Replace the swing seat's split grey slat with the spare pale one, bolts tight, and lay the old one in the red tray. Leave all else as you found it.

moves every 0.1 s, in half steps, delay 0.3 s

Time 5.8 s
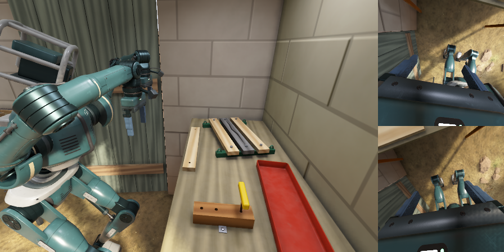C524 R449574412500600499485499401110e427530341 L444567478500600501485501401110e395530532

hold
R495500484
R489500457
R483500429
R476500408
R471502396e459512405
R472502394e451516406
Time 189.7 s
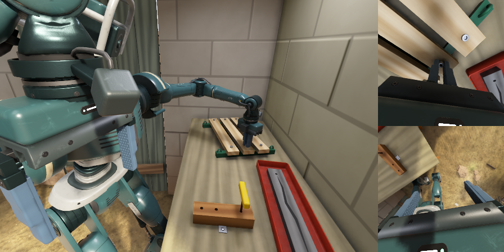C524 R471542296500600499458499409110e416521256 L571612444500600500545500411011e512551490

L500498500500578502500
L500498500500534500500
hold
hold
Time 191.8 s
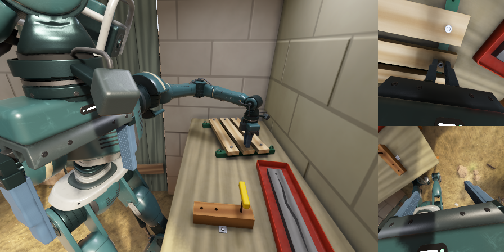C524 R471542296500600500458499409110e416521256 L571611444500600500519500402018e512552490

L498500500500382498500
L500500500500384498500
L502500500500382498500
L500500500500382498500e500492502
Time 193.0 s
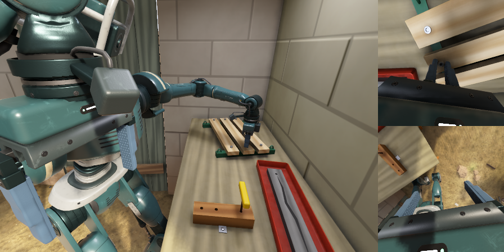C524 R471542296500600500458499409110e416520256 L571611444500600500532500595018e513552490

L500500500500382500500
L500500500500382498500e502492500
L500500500500382498500
L500498500500382498500
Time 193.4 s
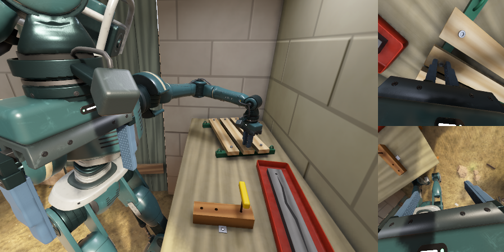C524 R471542296500600500458499409110e416520256 L571611444500600500448500585018e512552490

L500500500500382500500
L500500500500384500500
L500500500500400500481
L500500500500444500500
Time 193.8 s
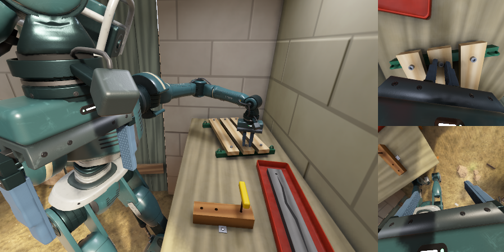C524 R471542296500600500458500409110e416521256 L571611444501600500401501514018e512552490

hold
L500500500
L500500500500520500500
L500500500500564500500
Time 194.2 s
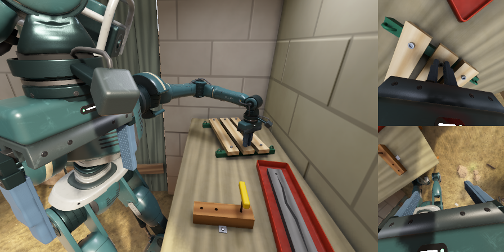C524 R471542296500600500458500409110e416521256 L571611444500600500414500449013e513552490

L500500500500600500500
L500500500500616500500
L500500500500618502500
L500500500500618502500
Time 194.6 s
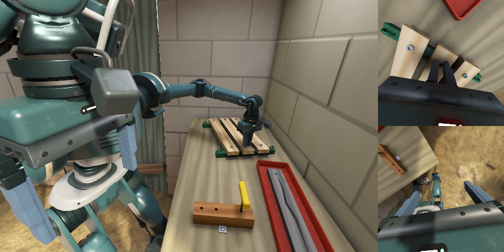C524 R471542296500600500458499409110e416521256 L571611444500600500406500467012e512552490

L500500500500618502500
L502500500500618500500e500494500
L502500500500618500500
L502500500500618500500
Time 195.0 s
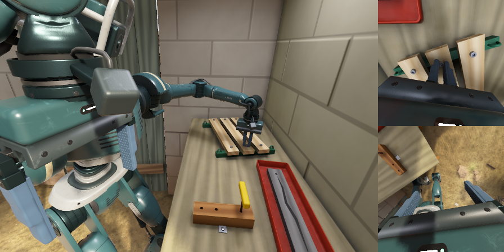C524 R471542296500600500458500409110e416521256 L571611444500600500414500551012e512553490

L502500500500618502500
L502500500500618502500
L502500500500618500500
L502500498500618500500
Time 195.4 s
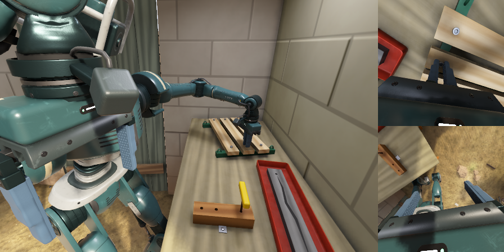C524 R471542296500600500458500409110e415520256 L571611444500600500473500596012e512552490

L502500498500618500500
L502500498500618502500
L500500498498618502500e502492500
L500500498498618502500
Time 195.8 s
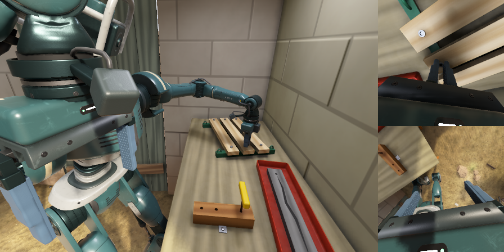C524 R471542296500600500458500409110e415520256 L571611444500600501565499576012e512552490

L500500498500618500500
L500500498500618500500
L500500498500618502500
L500500498500618502500
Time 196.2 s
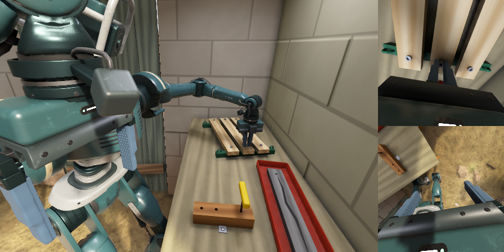C524 R471542296500600499458499409110e416520256 L571611444500600500600500499012e512551490

L500500498500618502500
L500500498500618502500
L500500498500620502500
L500500500500618502500
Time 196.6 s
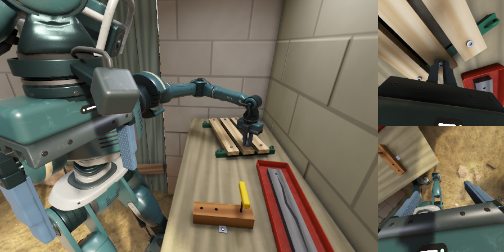C524 R471542296500600499458499409110e416520256 L571611444501600500563500422012e512552490

L500500500500600502500
L500500500500554500500
L500500500500518500500
hold
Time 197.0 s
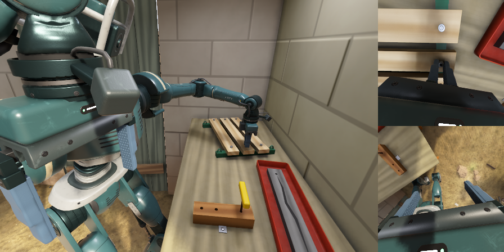C524 R471542296500600499458499409110e416520256 L571611444500600500481500402012e512552490

hold
hold
hold
L500502500
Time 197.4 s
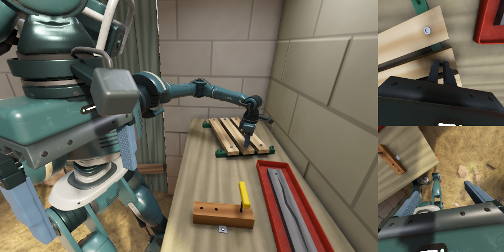C524 R471542296500600500458500409110e416520256 L571611444500600500457500410012e512552490

hold
hold
L500502500500500500510
L500502500500500500507
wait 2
L500500500500482500500
L500500500500436500500e502490500
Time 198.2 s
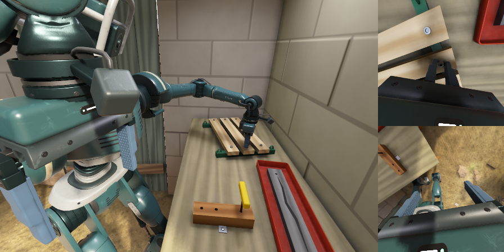C524 R471542296500600500458499409110e416520256 L571612444500600500457500410019e512552490

L500500500500398498500
L500498500500384498500
L500500500500384500500
L502500500500384500500
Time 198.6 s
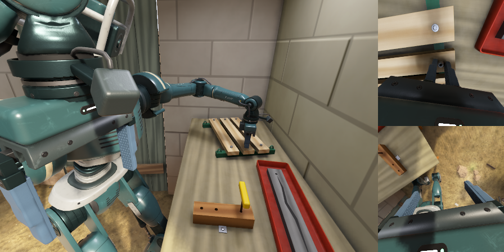C524 R471542296500600500458499409110e416521256 L571612444500600500488500401019e513551490

L500500500500382498500
L500500500500382498500
L500500500500380498500
L500500500500382498500
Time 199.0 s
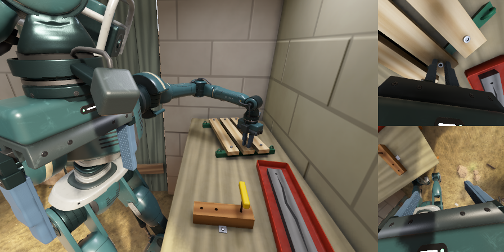C524 R471542296500600500458500409110e416521256 L571612444500600500567500426019e513551489

L500500500500382498500
L500500500500384500500
L500500500500382500500e500496500
L500500500500382498500
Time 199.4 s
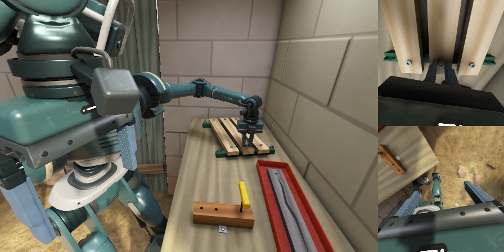C524 R471542296500600500458499409110e416521256 L571612444501600500600499505019e512552490

L500500500500382498500
L498500500500382498500
L500500500500380498500
L500500500500382498500
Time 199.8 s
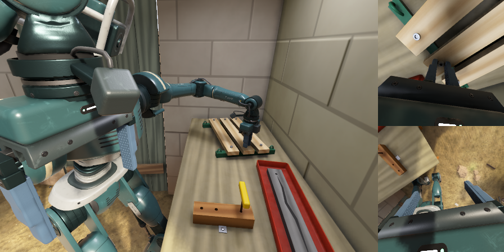C524 R471542296500600500458500409110e416520256 L571612444500600500561500579019e512552490

L500500500500382500500
L500500500500382500500e502492500
L500500500500382498500
L500498500500382498500
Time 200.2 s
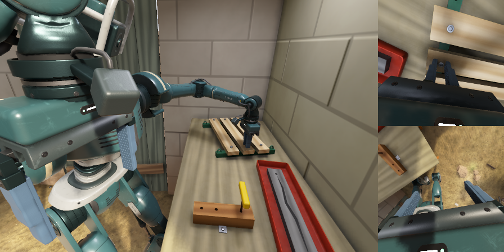C524 R471542296500600500458500409110e415520256 L571612444500600500477500597019e512552490

L500502500500382500500
L500502500500384498500
L500500500500382498500
L500500500500380500500
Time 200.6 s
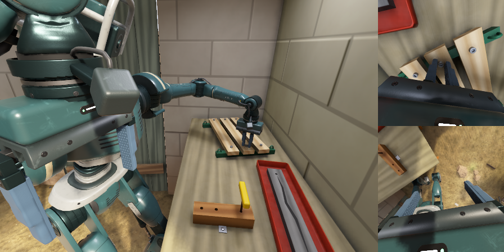C524 R471542296500600500458500409110e416521256 L571612444500600500411500545019e512552490

L500500500500400500481
L500500500500446500500
hold
hold
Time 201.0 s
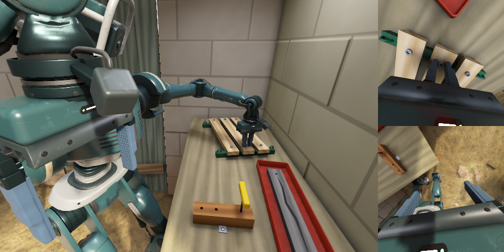C524 R471542296500600500458499409110e416521256 L571612444500600500405500470019e512552490

L500500500500518500500
L500500500500564500500
L500500500500602500500
L500500500500614500500
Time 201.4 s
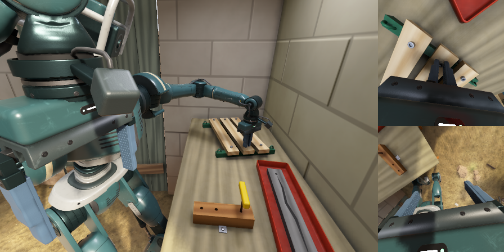C524 R471542296500600500458499409110e416521256 L571612444500600500414500449011e512553490

L500500500500618502500
L500500500500618502500e500494500
L500500500500618502500
L500500500500618500500
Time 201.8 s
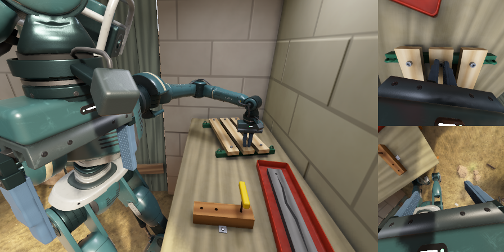C524 R471542296500600500458500409110e416521256 L571612444501600500400501508011e512553490

L502500500500620500500
L502500500500618500500
L502500500500618502500
L502500500500618500500
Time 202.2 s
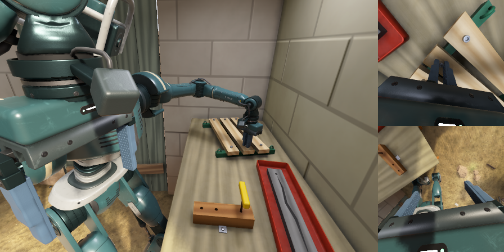C524 R471542296500600500458500409110e415520256 L571612444500600500452500588011e512552490

L502500498500618500500
L502500498500618500500
L500500498500618500500e502492500
L500500498500618500500
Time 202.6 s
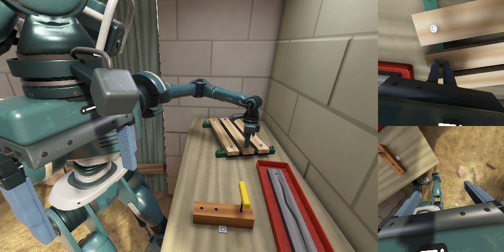C524 R471542296500600500458500409110e415520256 L571612444500600500537500593011e512552490

L500500498500616502500
L500500498500618502500
L500500498498618502500
L500500498498618502500
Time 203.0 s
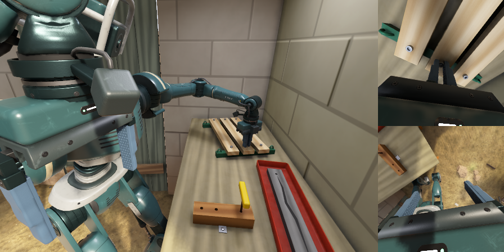C524 R471542296500600499458499409110e416521256 L571612444500600501595499531011e512552490

L500500498500618502500
L500500498500618502500
L500500498500616502500
L500500498500618502500
